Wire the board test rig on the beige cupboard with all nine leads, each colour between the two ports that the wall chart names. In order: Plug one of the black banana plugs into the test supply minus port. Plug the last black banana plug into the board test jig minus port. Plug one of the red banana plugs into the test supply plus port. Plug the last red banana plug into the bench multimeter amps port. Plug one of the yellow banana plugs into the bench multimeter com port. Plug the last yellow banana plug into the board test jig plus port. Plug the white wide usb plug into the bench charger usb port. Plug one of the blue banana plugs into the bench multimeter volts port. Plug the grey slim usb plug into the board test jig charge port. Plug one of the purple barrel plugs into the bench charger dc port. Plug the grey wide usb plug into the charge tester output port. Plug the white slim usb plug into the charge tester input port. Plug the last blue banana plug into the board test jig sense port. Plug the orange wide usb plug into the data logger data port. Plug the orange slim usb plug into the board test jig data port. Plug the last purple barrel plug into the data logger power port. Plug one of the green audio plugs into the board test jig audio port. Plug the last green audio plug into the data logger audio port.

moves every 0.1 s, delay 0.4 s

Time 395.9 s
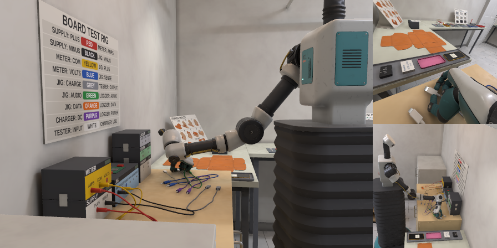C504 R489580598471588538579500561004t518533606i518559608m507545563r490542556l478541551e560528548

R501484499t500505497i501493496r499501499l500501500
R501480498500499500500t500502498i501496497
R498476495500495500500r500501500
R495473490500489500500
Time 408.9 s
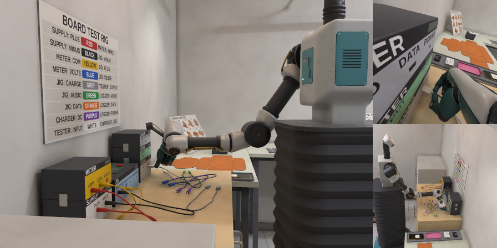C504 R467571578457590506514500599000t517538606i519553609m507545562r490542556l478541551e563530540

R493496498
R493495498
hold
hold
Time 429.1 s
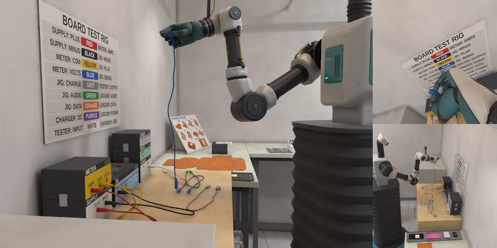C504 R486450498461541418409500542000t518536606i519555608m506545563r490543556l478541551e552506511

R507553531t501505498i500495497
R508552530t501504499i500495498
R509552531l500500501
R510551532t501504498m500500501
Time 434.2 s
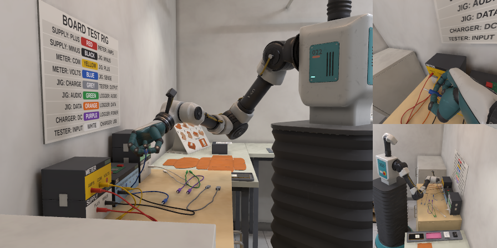C504 R471537466515564425402500481001t518535606i519555608m506545564r490543557l478542552e546523562

R494511496509530498500t502508496i502492495l501500499
R494510497509531497500t502509496
R495510497509531496500t502510495i502491494
R495510497508531495500t501510495
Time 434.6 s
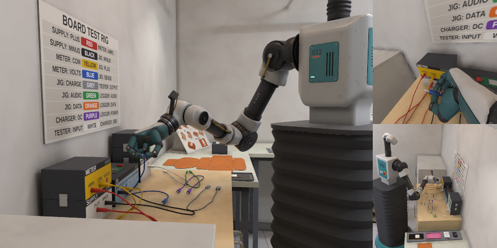C504 R468540466497570429400500504000t517535606i519555608m506545564r490543557l478542552e554535546

R496510497507531495500
R496509497506531495500
R496508496505531494500
R496508496504531494500
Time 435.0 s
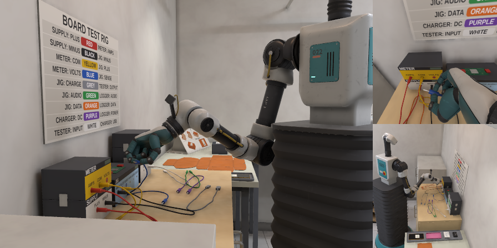C504 R465544466475578443409501542000t518535606i520555608m506545563r489543556l478542551e563543518

R495508496502530494500
R496508497501530495500t501507497i501494497
R495507497499531495500t501504498i500496498
R496508497498531495500
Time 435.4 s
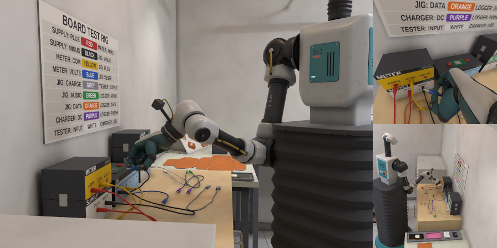C504 R462549466461584462432502574000t517535606i519555608m506545563r489543556l478542551e564540499

R495508498496530496500t501505497i501495497
R496508498495528497500t501506497i501494497
R496506498495525499500t501505498i501496498
R498505498496519499500
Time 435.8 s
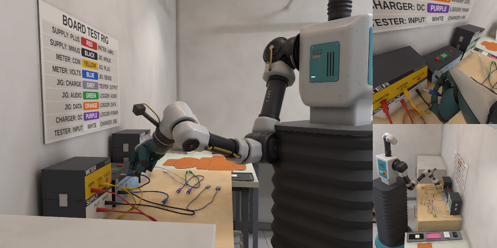C504 R460552465456588480467505594000t517535606i519555608m506545563r489543556l478542551e557535487

R499503499497513500500m500500501l500500501
R500500500498507500500
hold
R501498500
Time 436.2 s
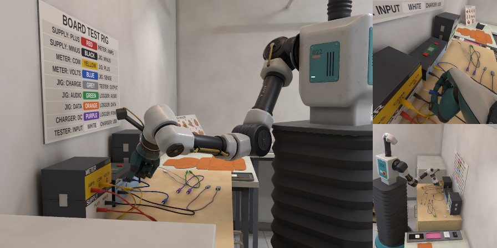C504 R458556465454589492503511599000t517535606i519555608m506545563r489543556l478542551e547528481

hold
hold
R494498501500502498500
R487497502500503496500
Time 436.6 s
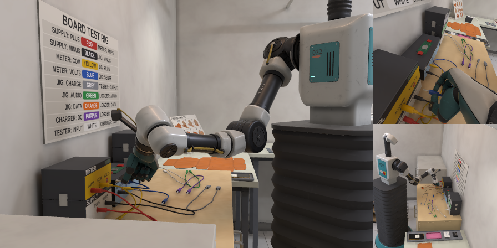C504 R457557465454588495516514598000t517535606i519555608m506545563r489543556l478542551e544525480

R482496503499504496500
R484497503499503496500
R488497502
R493497501
Rt502505498
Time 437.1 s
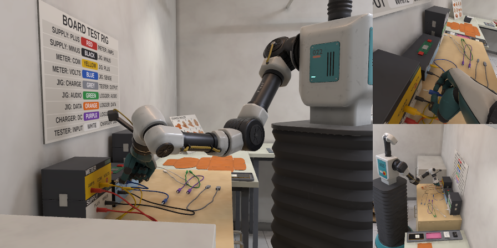C504 R455557465455589496518513597000t517535606i519555608m506545564r489543556l478542551e541523480

R498498501t503506497i501494496
Rt503507497i501493496m500500499l501500500
Rt502508496
Rt502509495i501492495
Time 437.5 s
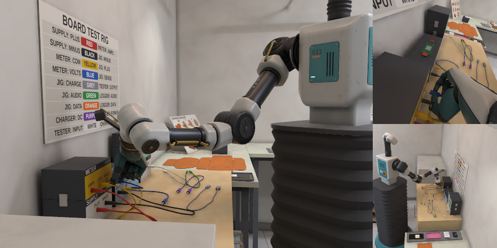C504 R450557466459591496521513597000t517535606i519556608m506545564r489543556l478542551e535518479

Rt502510495i502491495
R501497501
R503496501
R504496501
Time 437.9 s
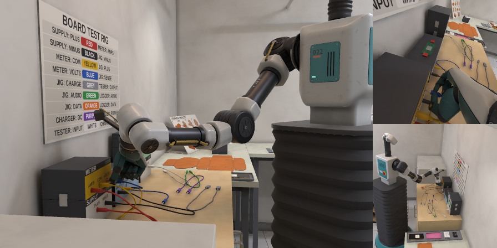C504 R450557466459591496521514597000t517535606i519555608m506545563r489543556l478542551e534518479

Rt502508496i501492495l500500499
R504498499t501505498i500494497
R503498499t501504498i500495497
Rl501500500
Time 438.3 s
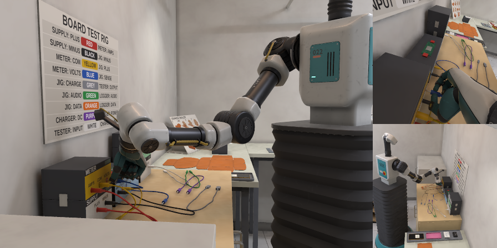C504 R449557466459591496521514597000t518535606i519556608m506545563r489543556l478542551e535518479

Rm500500501
Rl501499501
hold
hold
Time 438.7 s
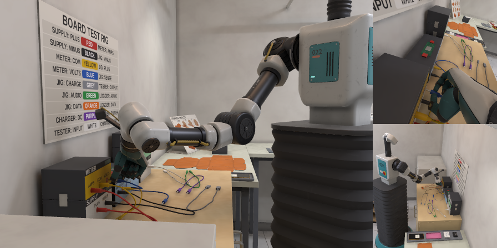C504 R450556466459591496521514597000t518535606i519555608m506545563r489543556l478542551e535519479

hold
R502497501
hold
hold
hold
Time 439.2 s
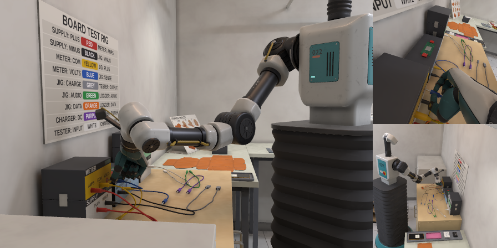C504 R450556466459591496521514597000t519535606i519555608m506545563r489543556l478541551e535519479

R501499499500495499500
R500499499500491498500
R497498500500492498500
R495497501
R496498500500499500500
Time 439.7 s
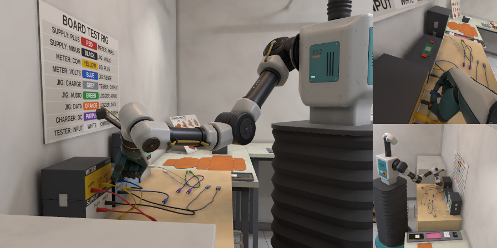C504 R450556466459591496521514597000t519535606i519555608m506545563r489543556l478541551e535519480

hold
R500498500
Rt501506498
Rt500507497i501494496
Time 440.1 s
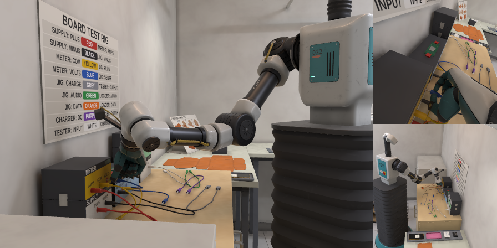C504 R449556466461592493513513598000t519535606i519555608m506545563r489543556l478541551e535519480

Rt501511495i502490494r500500501
Rt502517491i503485490
Rt503520488i504482487
Rr500500499
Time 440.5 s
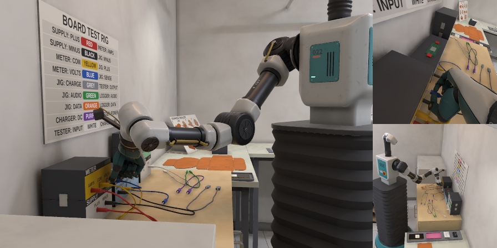C504 R449556466461592492512513598000t518535606i519555608m506545563r489543556l478541551e535519480

R500498500t503520487i504481486m500500499
R498499500l500501499
R496499500
R495498501
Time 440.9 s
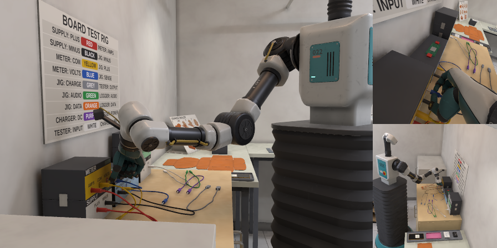C504 R449556466461592492512513598000t518536606i519556608m506545563r489543557l478541552e535519480

R495498501
R494498501
R495497500
R494497500
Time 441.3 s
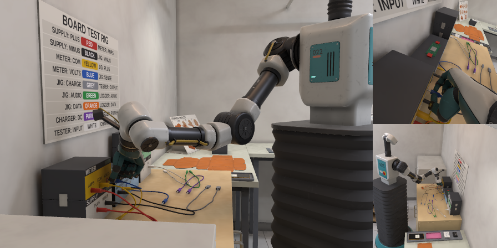C504 R448557466461592492512513598000t518536606i519556608m506545563r490543556l478542551e534519480

R493496500
R493496499
R493497499
R494499499
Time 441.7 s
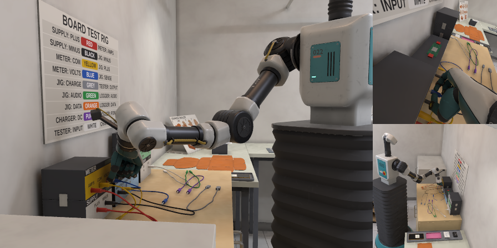C504 R447556466461592493513513598000t517536606i519556608m506545563r490543556l478542551e533517480

R494499500
R496498500
hold
hold
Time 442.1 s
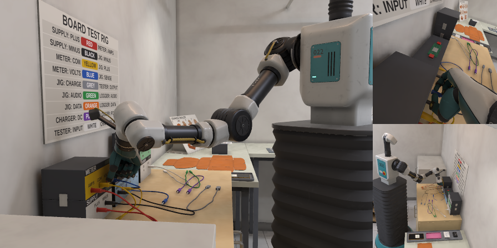C504 R446556466462592493513513598000t517537606i518556608m506545563r490543556l478542551e532516480

hold
hold
R498498500t502510495i502489494
R500498499t500501500i500499500
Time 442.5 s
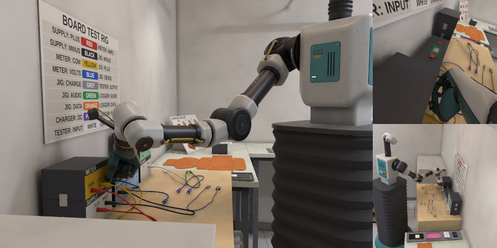C504 R445556466461592493513513598000t517536606i518556608m506545563r490543556l478542551e532516480

Rt500498500i500502500
Rt500496500i499504500
R501498499t500494501i499507499m500499503r500499502l500499501
R503497500t501494501m500499506r500500504l501497503
R505492500t501499500i500503499r500499504l500499504
R506489501m500500506r500498506l501498504
R509486501i500499500m500500506r500498505l501499506
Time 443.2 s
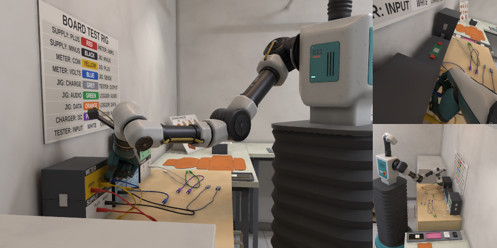C504 R445556466461592492513513598002t516535606i518558609m506545563r490543556l478542551e532516480

R512485500r500499504
R520485499l500501503
R525487498501499500500m500500501r500500502l500500501
R523491499502494500500m500500501
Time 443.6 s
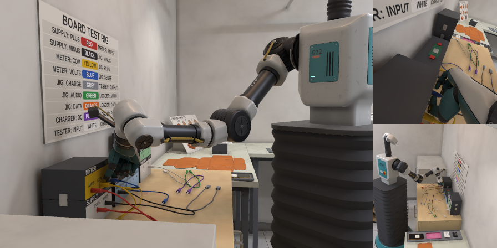C504 R446554466461592492512513598008t517531606i518563608m506544569r490542561l478540555e532517480

R516494500503486501500
R512495501505478503500
R512496502506473504500
R514496502505471504500
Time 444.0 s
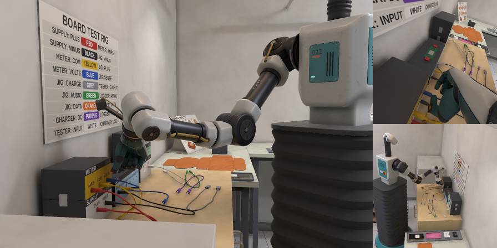C504 R452550466461592492512513598007t517532606i518563608m506544573r490540565l478539559e537520480

R513496502504470503500
R513496501503469503500
R512496501502469503500
R512496501501469503500
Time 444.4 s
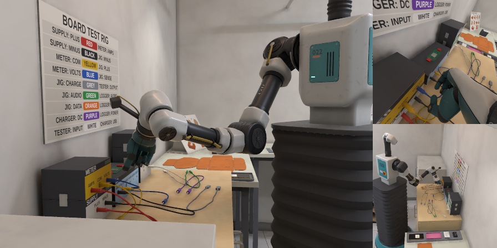C504 R457548466461591488488508599007t517532606i518563608m507544574r490540566l478539559e546528483

R512496502501470503500
R512496502501470502500
R512496501500469501500
R511496501500469501500
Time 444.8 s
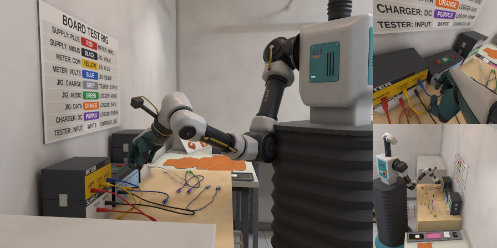C504 R461547466465591477450503586007t517532606i518563608m507544574r490540566l478539559e556535490

R511496501500469501500
R511496501500469500500
R512496500500469500500
R512496500500469500500
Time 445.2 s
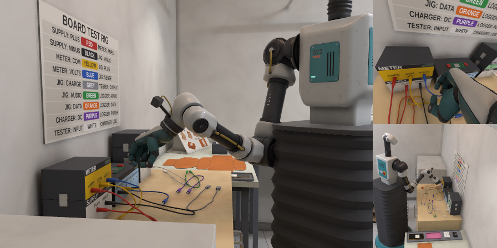C504 R466546467474590465420501560007t517532606i518563608m507544574r490540566l478539559e562540500

R512496500500469500500
R512496501500469500500
R512497501499471500500
R509498500499480499500
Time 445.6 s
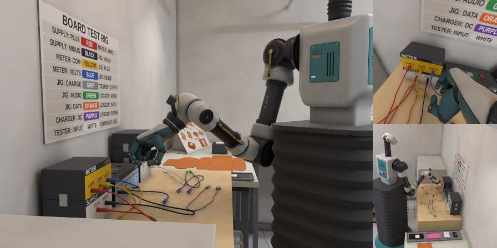C504 R470545467490590458403500524007t517532606i518563608m507544574r490540566l478539559e561542516

hold
hold
hold
hold
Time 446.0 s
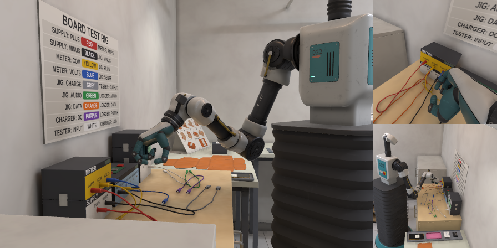C504 R475545467506590457401499484007t517532606i518563608m507544574r490540566l478539559e554538535

hold
hold
R499500500
hold
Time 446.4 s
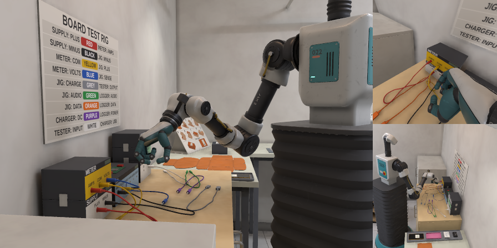C504 R476544467511590457403500476007t517532606i518563608m507544574r490540566l478539559e552536540

hold
hold
R505499499500489500500
R510499499500477500500
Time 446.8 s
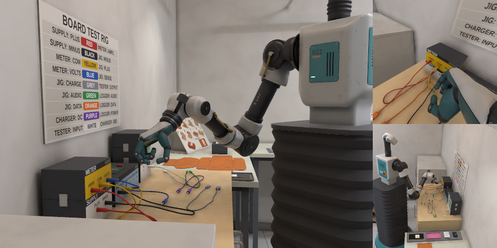C504 R476545467511590457403500477007t517532606i518563608m507544574r490540566l478539559e552536540

R513498501500470501500
R514498501500469500500
R516499500500469500500
R518499499500468500500
